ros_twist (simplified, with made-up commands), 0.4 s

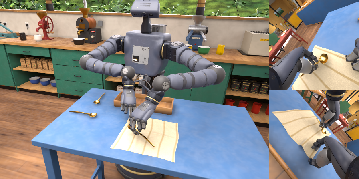R 494 163 15, -2 -1 -100, 83 56 -2, 36, tips 15 21 125, 23 72 125, 6 72 125, -10 40 66, -22 39 60. L 618 269 43, 0 0 -100, -94 34 -1, 3, tips 15 -39 125, 24 -57 125, 6 -56 126, -10 -43 56, -22 -42 51. Base. Camera 1194 577 533, -79 -45 -42, -51 86 2

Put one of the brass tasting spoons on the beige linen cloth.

right_twist: {linear: {x: 0.003, y: -0.019, z: 0.000}, angular: {x: 0.00, y: 0.00, z: 0.15}}
right_gripper: {position: 0.035}
right_thumb: {thumb_x: 0.000, thumb_y: 0.000, thumb_z: 0.000}
right_index: {index_x: 0.000, index_y: 0.000, index_z: 0.000}
right_middle: {middle_x: 0.000, middle_y: 0.000, middle_z: 0.000}
right_ring: {ring_x: 0.000, ring_y: 0.000, ring_z: 0.000}
right_little: {little_x: 0.000, little_y: 0.000, little_z: 0.000}
left_twist: {linear: {x: -0.015, y: -0.004, z: -0.001}, angular: {x: 0.00, y: 0.01, z: 0.69}}
left_gripper: {position: 0.000}
left_thumb: {thumb_x: 0.000, thumb_y: 0.000, thumb_z: 0.000}
left_index: {index_x: 0.000, index_y: 0.000, index_z: 0.000}
left_middle: {middle_x: 0.000, middle_y: 0.000, middle_z: 0.000}
left_ring: {ring_x: 0.000, ring_y: 0.000, ring_z: 0.000}
left_little: {little_x: 0.000, little_y: 0.000, little_z: 0.000}
cmd_vel: {linear: {x: 0.000, y: 0.000}, angular: {z: 0.000}}
